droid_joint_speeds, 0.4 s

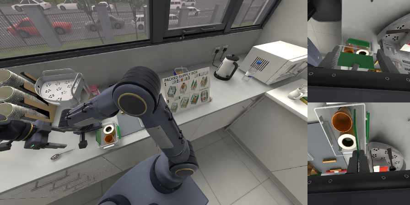R joints -53 42 -11 95 -30 52 77, 444 62 160, 32 -9 -94, 27 96 0, 2. L joints -4 23 -11 91 9 70 -106, 464 203 195, -5 -42 -91, 99 -12 0, 80. Torso joints 585. Base. Head -35 49. Camera 37 -44 696, 54 -38 -75, -58 -81 0

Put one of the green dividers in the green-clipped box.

[0.02, 0.05, -0.01, 0.03, 0.01, -0.07, 0.03, 1.00, 0.00, 0.00, 0.00, 0.00, 0.00, 0.00, 0.00, 0.27, 0.000, 0.000, 0.000, 0.000, 0.00, 0.00]
